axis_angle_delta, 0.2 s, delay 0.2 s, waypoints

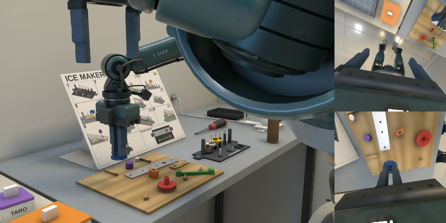R 519 -162 944, 0 0 -100, -99 15 0, 12. L 346 66 1199, 0 0 -100, 0 -100 0, 110. Base. Camera -16 507 1226, 50 -84 -21, -86 -51 -1

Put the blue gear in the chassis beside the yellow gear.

right position: -1.3 -4.9 0.9; rotation: -0.04 0.16 -0.99 0.8; gripper: 0.0
left position: 0.0 0.0 0.0
base: -0.1 0.0 0.0
